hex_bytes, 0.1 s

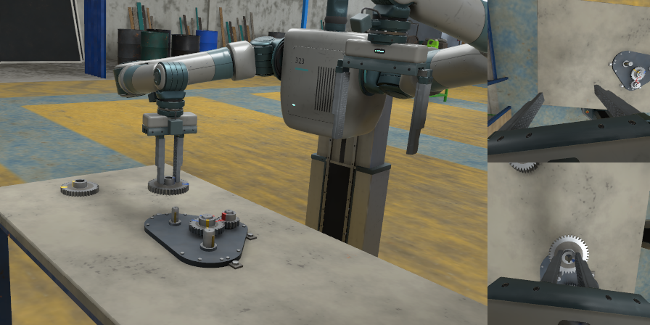R -166 418 1359, 0 100 1, 88 -1 48, 32. L 240 196 943, 0 100 0, -80 0 60, 128. Camera 1379, 2 26 97, 100 -7 0

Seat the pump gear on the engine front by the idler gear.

70B813801801806961D4F800800800800800800000
